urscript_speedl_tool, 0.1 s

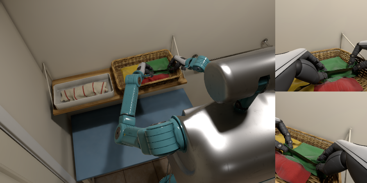R 165 920 884, -52 85 4, -26 -21 94, 0, tips 13 44 123, 22 52 126, 3 53 125. L 52 908 852, 61 72 33, 26 21 -94, 0, tips 16 -42 124, 22 -54 126, 4 -49 123. Base. Camera 1386, -3 79 61, 100 3 0

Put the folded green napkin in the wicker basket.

speedl(in_tool([0.000, 0.000, 0.000, 0.00, 0.00, 0.00]), a=5) # right
rq_move(255) # right
set_thumb([-0.021, -0.161, 0.060]) # right
set_index([0.008, 0.121, 0.040]) # right
set_middle([-0.005, 0.070, 0.030]) # right
speedl(in_tool([0.000, 0.000, 0.000, 0.00, 0.00, 0.00]), a=5) # left
rq_move(255) # left
set_thumb([-0.001, 0.080, 0.020]) # left
set_index([-0.002, -0.071, 0.010]) # left
set_middle([-0.001, -0.040, 0.010]) # left
set_base([0.000, 0.000, 0.00])
